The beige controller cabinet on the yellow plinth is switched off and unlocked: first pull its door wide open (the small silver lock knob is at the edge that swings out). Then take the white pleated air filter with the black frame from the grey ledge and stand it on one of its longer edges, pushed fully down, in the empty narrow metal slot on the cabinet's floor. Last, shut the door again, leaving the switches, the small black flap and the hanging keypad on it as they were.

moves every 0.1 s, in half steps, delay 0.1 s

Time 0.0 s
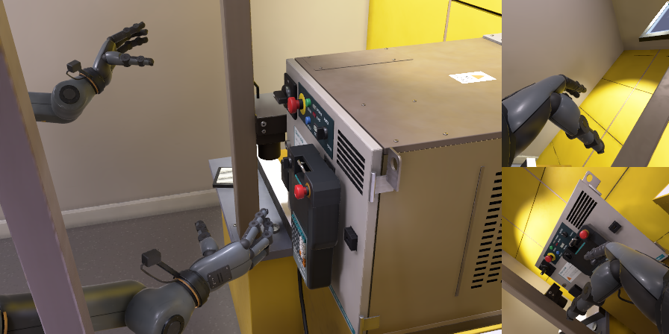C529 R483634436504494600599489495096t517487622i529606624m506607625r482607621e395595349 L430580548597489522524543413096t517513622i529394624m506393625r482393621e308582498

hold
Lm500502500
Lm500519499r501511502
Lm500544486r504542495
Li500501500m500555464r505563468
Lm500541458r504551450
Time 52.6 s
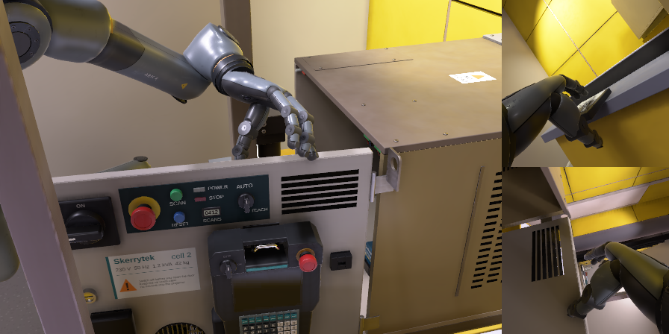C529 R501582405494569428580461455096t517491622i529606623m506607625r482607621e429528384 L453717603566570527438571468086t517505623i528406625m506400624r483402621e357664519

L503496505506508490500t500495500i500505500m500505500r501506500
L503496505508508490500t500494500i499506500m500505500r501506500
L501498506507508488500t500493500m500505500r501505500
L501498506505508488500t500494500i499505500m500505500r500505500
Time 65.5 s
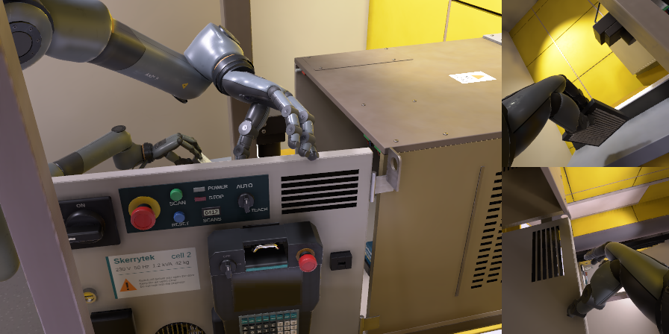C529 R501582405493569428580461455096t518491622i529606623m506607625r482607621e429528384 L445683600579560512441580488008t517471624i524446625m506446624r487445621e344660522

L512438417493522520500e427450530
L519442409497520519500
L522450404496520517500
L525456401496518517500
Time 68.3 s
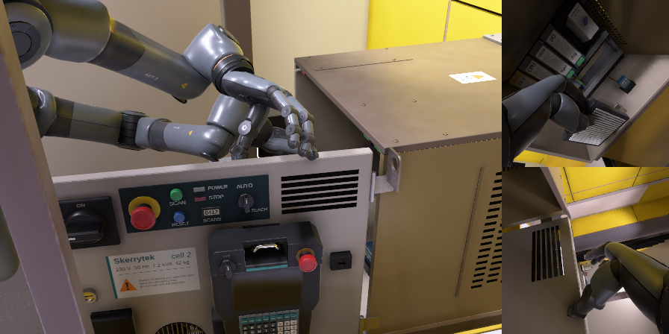C529 R501582405494569428580461455096t517491622i529606623m506607625r482607621e429528384 L522640485525595519403525499008t517471624i524446625m506446624r487445621e418628533

L560520500515480494500
L532514503509488496500
L513508503
hold
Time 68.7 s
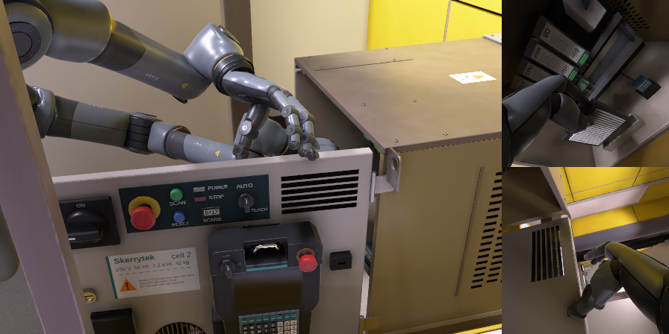C529 R501582405494569428580461455096t517490622i529606623m506607625r482607621e429528384 L533643486525591532405530488008t517471624i524446625m506446624r487445621e427625521

L500502500
hold
Rt500501500
hold
L500502500
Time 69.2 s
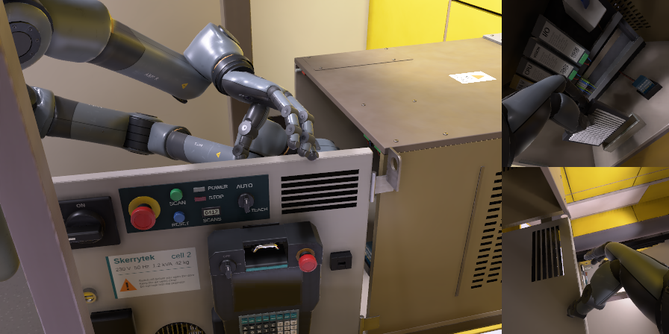C529 R501582405494569428580461455096t517491622i529606623m506607625r482607621e429528384 L533643486525591532405530489008t517471624i524446625m506446624r487445621e427625521

hold
L500502500
hold
hold
hold
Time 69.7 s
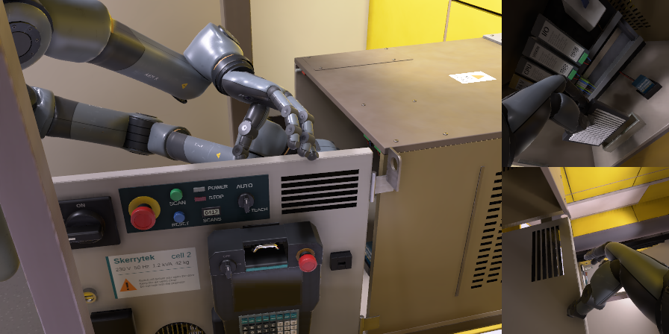C529 R501582405494569428580461455096t517491622i529606623m506607625r482607621e429528384 L533644486525591532405530489008t517471624i524446625m506446624r487445621e427625521

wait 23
Rt499501500
hold
hold
hold
hold
hold
hold
hold
hold
hold
hold
hold
hold
hold
hold
hold
hold
hold
hold
Lt506468487i498522489r500500501
hold
hold
Lr500503499
hold
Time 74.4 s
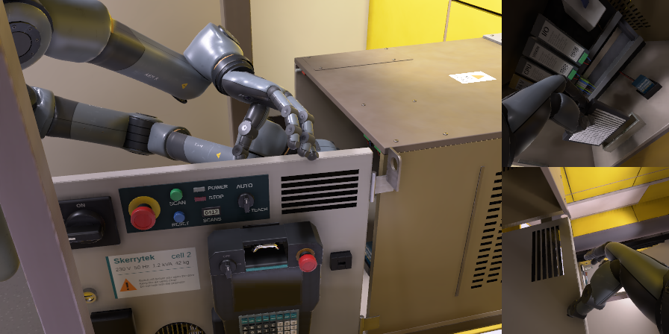C529 R501582405494569428580461455096t517491622i529606623m506607625r482607621e429528384 L533644486525591532405530489008t517471624i524446625m506446625r487444622e427625521

hold
hold
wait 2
L502506500
L504514499502500500500
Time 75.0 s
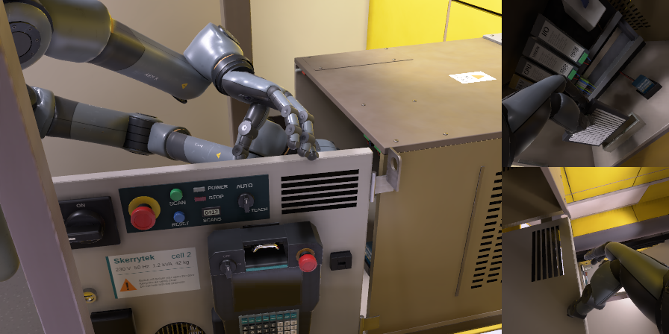C529 R501582405494569428580461455096t517491622i529606623m506607625r482607621e429528384 L533644486525591532405530489008t517471624i524446625m506446624r487445621e427625521

L503518497
L503518497502500501500
L502516500
L502512500
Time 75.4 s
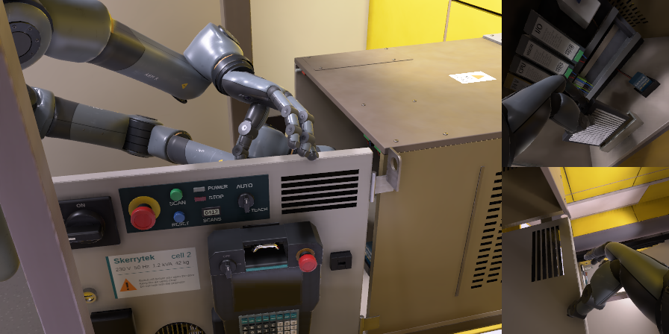C529 R501582405494569428580461455096t517491622i529606623m506607625r482607621e429528384 L534648486524591533405529489008t517471624i524446625m506446624r487445621e427626520

L502512500
L502510500
L502508500
L500508500
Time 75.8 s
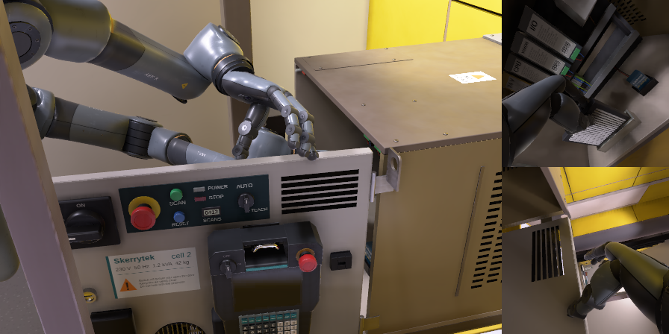C529 R501582405494569428580461455096t517491622i529606623m506607625r482607621e429528384 L535650486524591533405529489008t517471624i524446625m506446624r487445621e427627519

L500508500
L500508500
L500506500
hold
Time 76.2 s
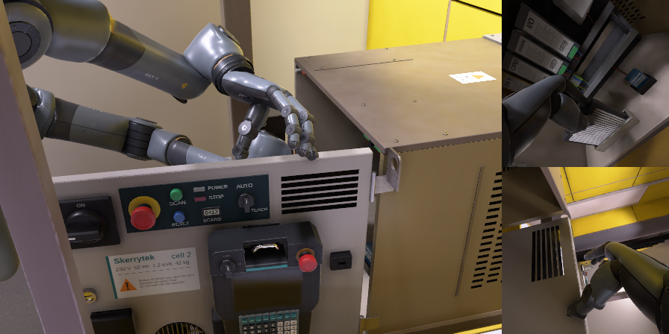C529 R501582405494569428580461455096t517491622i529606623m506607625r482607621e429528384 L535652486524591533405529489008t517471624i524446625m506446624r487445621e426628519

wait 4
L500498498
hold
hold
L500498500
hold
hold
Rt500501501
hold
hold
hold
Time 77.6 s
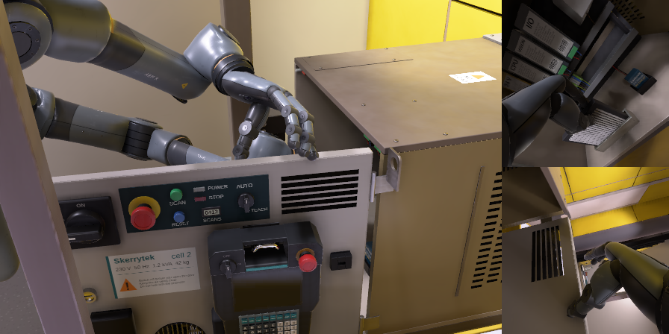C529 R501582405494569428580461455096t518490622i529606623m506607625r482607621e429528384 L535652486524591533405529489008t517471624i524446625m506446624r487445621e426628519

hold
L502508500500500502500
L504516499499500504500
L508518500498502509500
Rt499502500 L511516501499502511500
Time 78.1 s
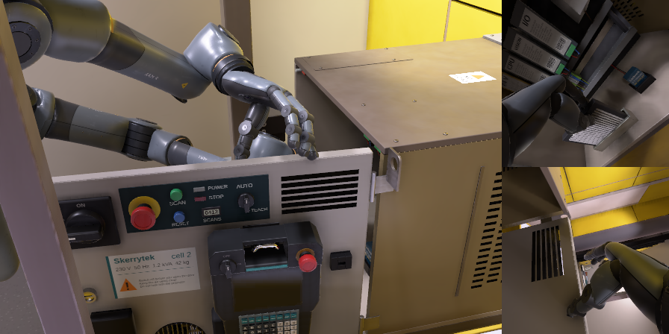C529 R501582405494569428580461455096t518491622i529606623m506607625r482607621e429528384 L535654486523592533405528489008t517471624i524446625m506446624r487445621e427628518

L508516500498500509500
L504516501
L502510500499500502500
L500508500
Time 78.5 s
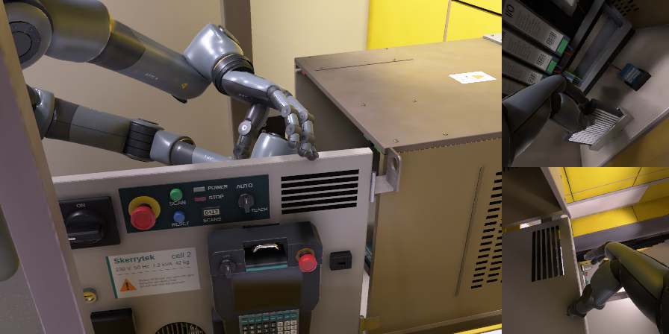C529 R501582405493569428580461455096t518491622i529606623m506607625r482607621e429528384 L537657486518593532403522489008t517471624i524446625m506446624r487445621e428627516

Lt505468487m500506497r500503499
hold
hold
hold
hold
hold
L500508500
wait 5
Rt498502501
hold
hold
hold
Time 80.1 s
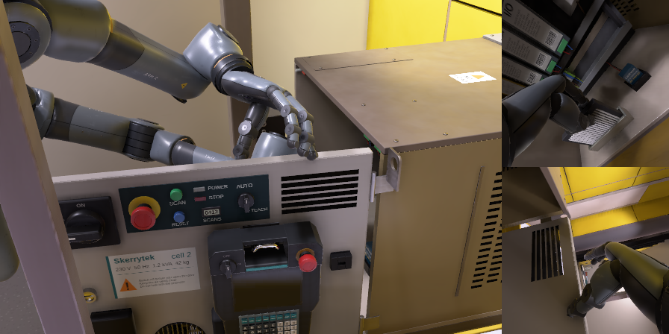C529 R501582405494569428580461455096t517491622i529606623m506607625r482607621e429528384 L537657486517593531403521489008t517471624i524446625m506446624r487446621e428627516

Rt498502500
Rt498501499
hold
Rt499502500
hold
hold
Rt499502501
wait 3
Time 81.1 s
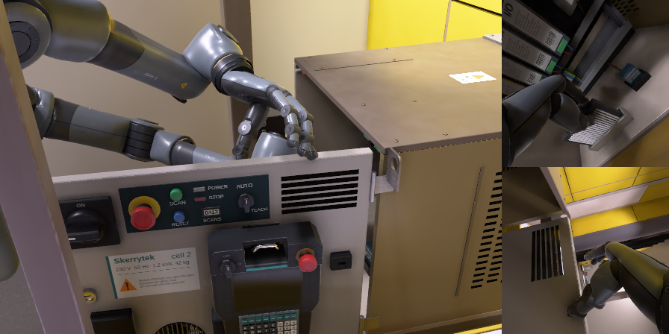C529 R501582405494569428580461455096t517491622i529606623m506607625r482607621e429528384 L537657486517593531403521489008t517471624i524446625m506446624r487446621e428627516

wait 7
Rt499501500
Lt505474491i499517492m500504498
Lt502490498i499507498m500502500r500501500
Lt500501500i500499500m500499500r500499500
Lt500501500i500499500m500499500r500499500
Lt500502499i500499499m500498499r500498500
Lt500502500i500498500m500498500r500497500
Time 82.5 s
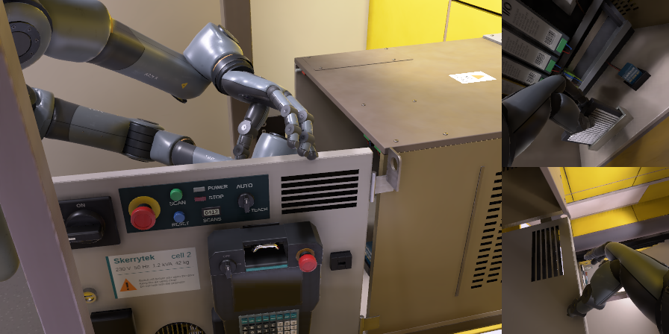C529 R501582405493569428580461455096t517491622i529606623m506607625r482607621e429528384 L537658486517593531403521489012t517473624i524444625m506444625r487444621e428627516

Lt500504500i501494500m500494500r499494500
Rt500501500 Lt500507500i501485499m500488500r499489499
Lt500511500i501485500m500488500r499486500
Lt500513500i502482500m500484500r499484500
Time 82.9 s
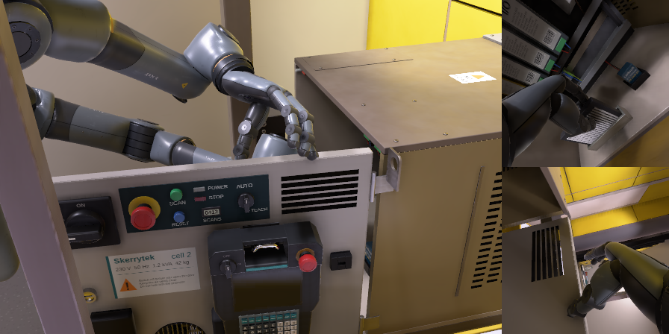C529 R501582405493569428580461455096t517491622i529606623m506607625r482607621e429528384 L537658486517593531403521489027t517479624i525434625m506435624r486436621e428627516

Lt500515500i502483500m500485500r498482500
Lt500517500i502482500m500483501r499486501
Lt500518500i502482500m500481501r499484500
Lt501515499i502484500m500479500r498482500
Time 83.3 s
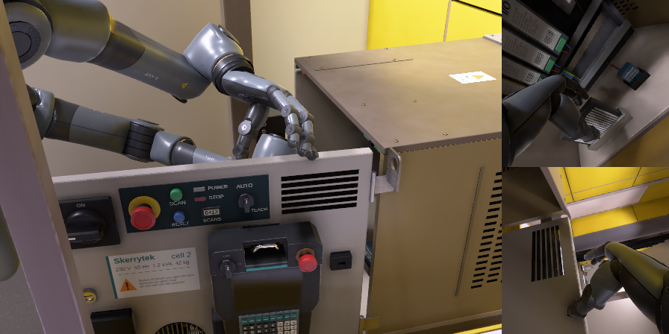C529 R501582405493569428580461455096t517491622i529606623m506607625r482607621e429528384 L537658486517593531403521489068t517498624i527412625m506415625r484415622e428627516

Lt500512498i501485498m500481499r498483499
hold
Lr499493499
hold
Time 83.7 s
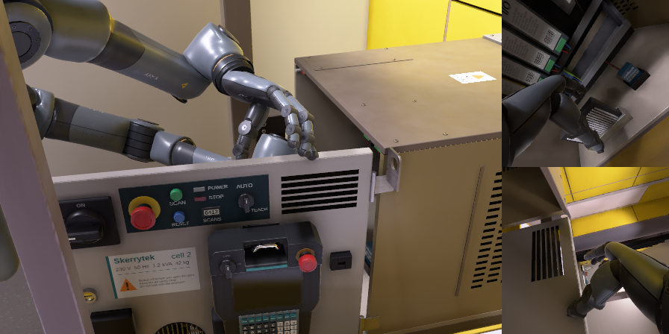C529 R501582405493569428580461455096t517491622i529606623m506607625r482607621e429528384 L537658486517593531403521489096t517512622i529395624m506394625r482396621e428627516

hold
Lr500499500
hold
L500492498
L499482496e505488505
L499470494502500491500
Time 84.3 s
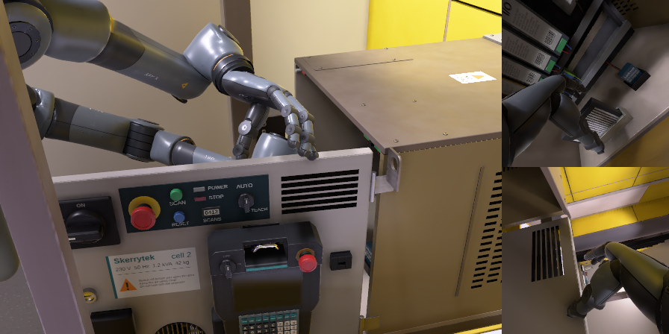C529 R501582405493569428580461455096t517491622i529606623m506607625r482607621e429528384 L537657486517593531403521489096t517513622i529394623m506393625r482393621e428627516

L497460495504500483500
L482466492506500476500
L460478489505500472500
L433492494504498474500
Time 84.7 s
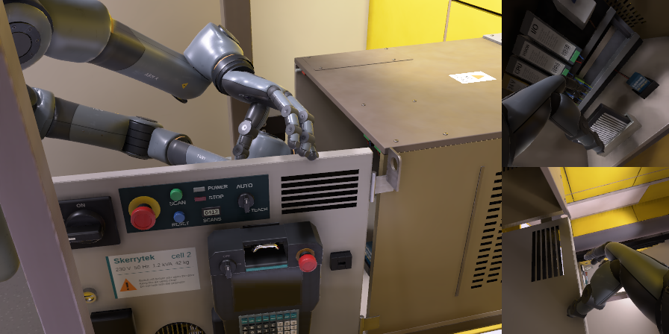C529 R501582405493569428580461455096t517491622i529606623m506607625r482607621e429528384 L535650484530589534407535490096t517513622i529394623m506393625r482393621e427627519

L410500502501498479500
L402508520498498484500e431532564
L401512541499496486500
L402516553497496488500
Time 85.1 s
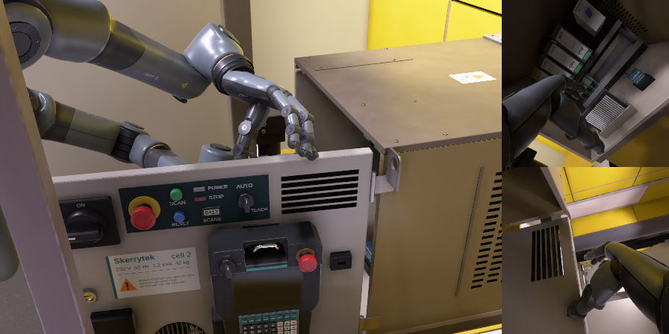C529 R501582405493569428580461455096t517490622i529606623m506607625r482607621e429528384 L516649487543583535414549489096t517513622i529394623m506393625r482393621e415635530

L405516556497494488500
L403516557496492484500e403510559
L402518553498490482500e402502553
L398518548497488478500e399502541
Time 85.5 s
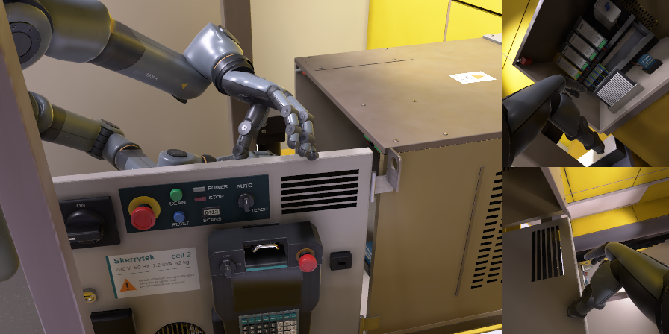C529 R501582405493569428580461455096t517491622i529606623m506607625r482607621e429528384 L495652498551579535420559484096t517513622i529394623m506393625r482393621e394639544

L397518544495484472500e398500531
L398520546497482472500e401494526
L401520551497484472500e405482525
R499490504 L410520561496486476500e411462530
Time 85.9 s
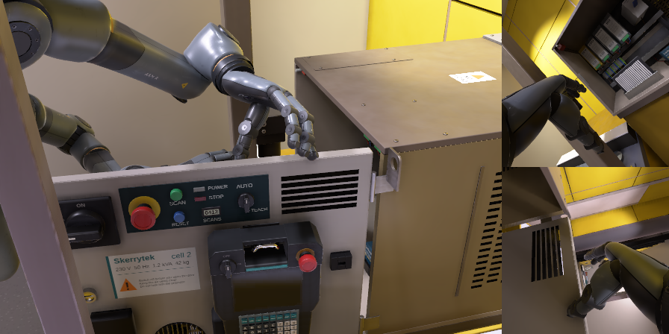C529 R501582405493569428580461455096t517491622i529606623m506607625r482607621e429527384 L473656508562568539436572475096t517513622i529394623m506393625r482393621e372638552

R499476511 L419520573496488483500e417442533
R499464513 L428518584497492488500e426420535
R499456513t500497500 L437516586499496494500e440404533
R499462511t500496500 L454514571500496498500
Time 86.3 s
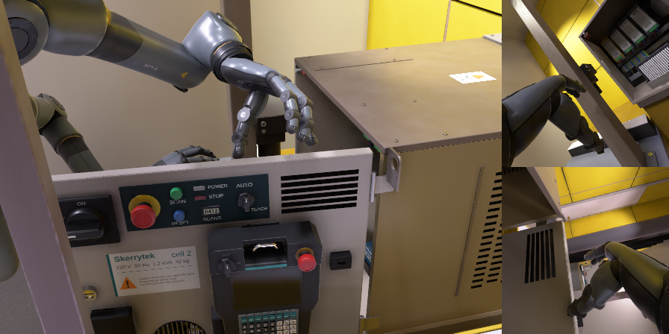C529 R501577407494569428580461455096t517491622i529606623m506607625r482607621e428527385 L457659524567562541447579469096t517513622i529394623m506393625r482393621e354626558

R499476504 L469510551
R502490500 L484506529500498500500
R502496500
hold
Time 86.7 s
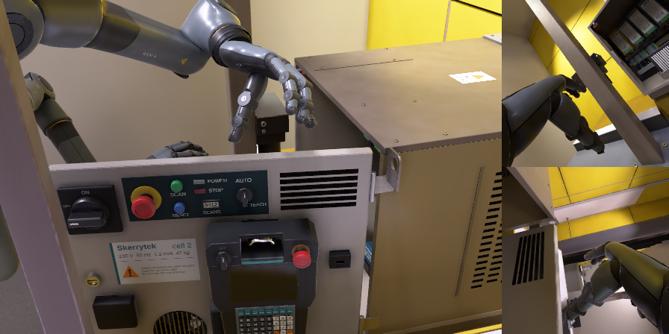C529 R501572408494569428580461455096t517487622i529606623m506607625r482607621e427526385 L451661533567561541448579468096t517513622i529394623m506393625r482393621e348612562

hold
hold
hold
hold
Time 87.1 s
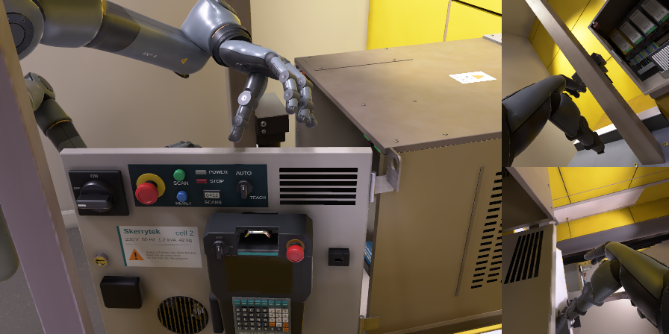C529 R501572408494569428580461455096t517487622i529606623m506607625r482607621e427526386 L451661533567561542448579467096t517513622i529394623m506393625r482393621e348612562

hold
hold
hold
hold
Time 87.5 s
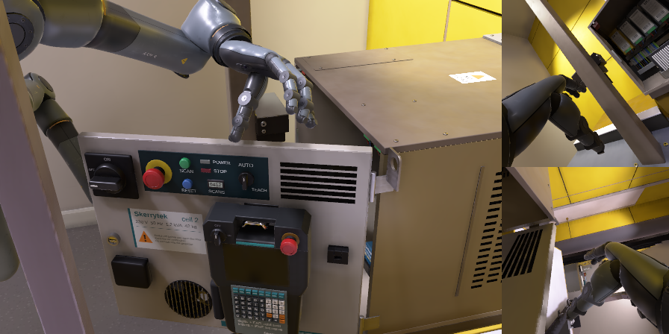C529 R501572408494569428580461455096t517487622i529606623m506607625r482607621e427526386 L451661533567561542448579468096t517513622i529394623m506393625r482393621e348613562

hold
hold
hold
hold
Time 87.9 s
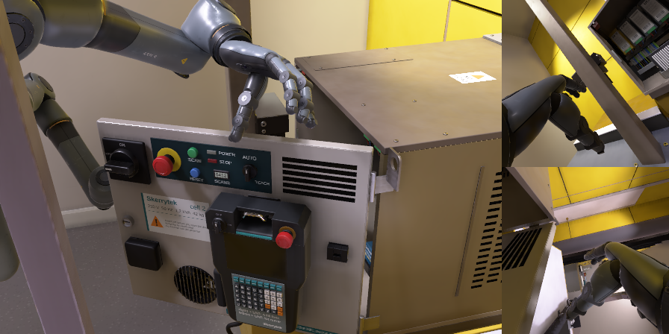C529 R501572408494569428580461455096t517487622i529606623m506607625r482607621e427526386 L451661533567561542448579468096t517513622i529394623m506393625r482393621e348613562

hold
hold
hold
hold
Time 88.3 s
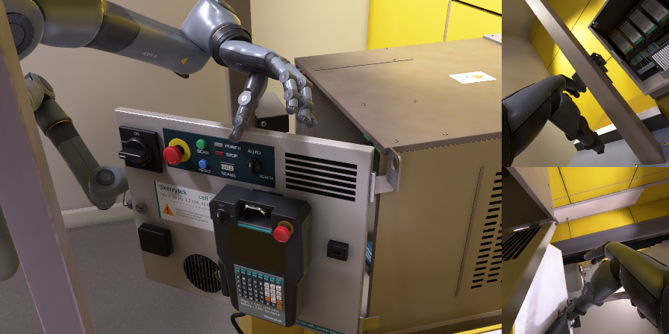C529 R501572408494569428580461455096t517487622i529606623m506607625r482607621e427526386 L451661533567561542448579467096t517513622i529394623m506393625r482393621e348613562

hold
hold
hold
hold
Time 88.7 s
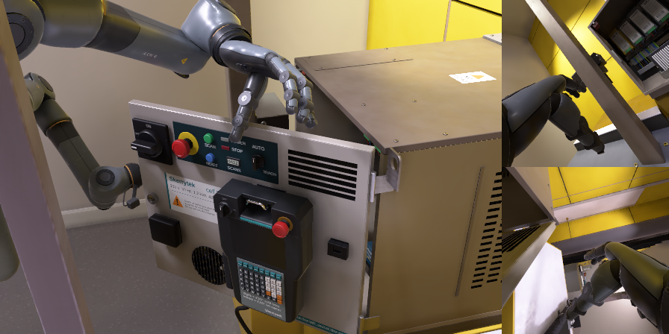C529 R501572408494569428580461455096t517487622i529606623m506607625r482607621e427526386 L451661533567561542448579468096t517513622i529394623m506393625r482393621e348613562

hold
hold
hold
hold
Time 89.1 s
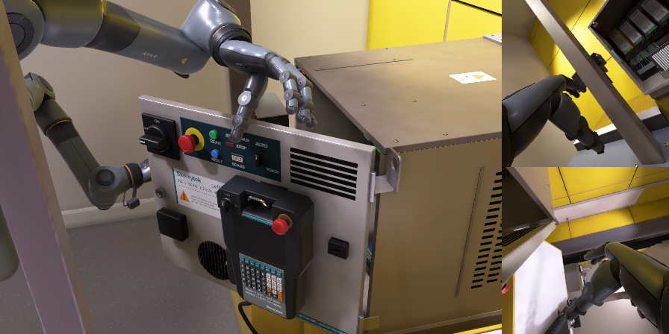C529 R501572408494569428580461455096t517487622i529606623m506607625r482607621e427526386 L451661533567561542448579468096t517513622i529394623m506393625r482393621e348613562

hold
hold
hold
hold
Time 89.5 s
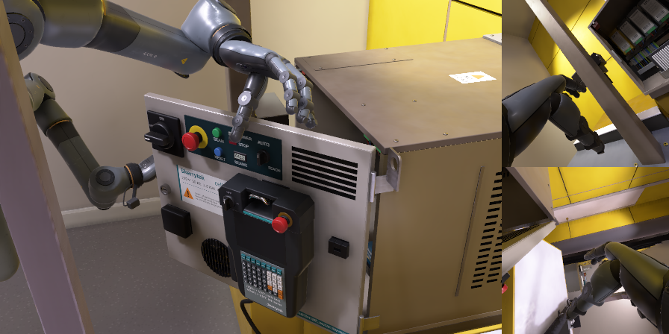C529 R501572408494569428580461455096t517487622i529606623m506607625r482607621e427526386 L451661533567561542448579468096t517513622i529394623m506393625r482393621e348613562

hold
hold
hold
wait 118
R496502509503482503500
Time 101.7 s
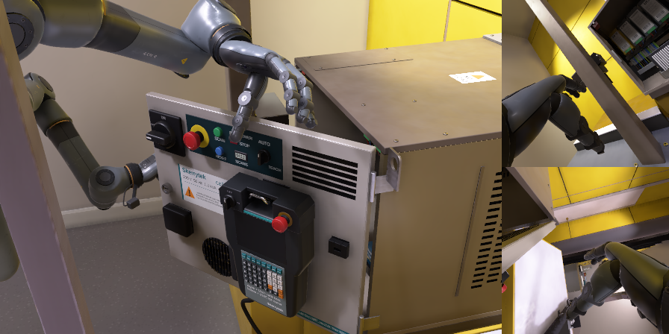C529 R501572408494569428580461455096t517487622i529606623m506607625r482607621e427526386 L451661533567561542448579468096t517513622i529394623m506393625r482393621e348613562

R493502522504464507500
R487504540506458507500e478490470
R485510557506456507500e493500473
R484512576506456507500e508508475
